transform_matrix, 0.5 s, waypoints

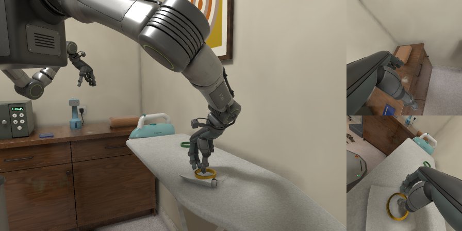R 279 -603 906, -1 -1 -100, 71 70 -1, 26, tips 18 34 148, 29 78 150, 7 78 149, -12 48 79, -25 47 71. L 729 265 1195, 0 0 -100, -100 0 0, 114, tips 18 13 147, 25 -124 148, 5 -124 149, -15 -125 145, -33 -123 122. Camera -483 -795 1205, 92 35 -15, 35 -93 -1
right matrix: -0.703 0.711 -0.013 0.279 0.711 0.703 -0.008 -0.603 0.003 -0.015 -1.000 0.906; gripper: 0.026; thumb: 0.018 0.034 0.148; index: 0.029 0.078 0.150; middle: 0.007 0.078 0.149; ring: -0.012 0.048 0.079; little: -0.025 0.047 0.071
left matrix: 0.000 -1.000 -0.002 0.729 -1.000 0.000 0.002 0.265 -0.002 0.002 -1.000 1.195; gripper: 0.114; thumb: 0.018 0.013 0.147; index: 0.025 -0.124 0.148; middle: 0.005 -0.124 0.149; ring: -0.015 -0.125 0.145; little: -0.033 -0.123 0.122

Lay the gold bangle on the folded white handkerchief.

right matrix: -0.705 0.704 -0.088 0.286 0.709 0.700 -0.088 -0.622 0.000 -0.125 -0.992 0.986
left matrix: 0.000 -1.000 -0.001 0.729 -1.000 0.000 0.002 0.265 -0.002 0.001 -1.000 1.195
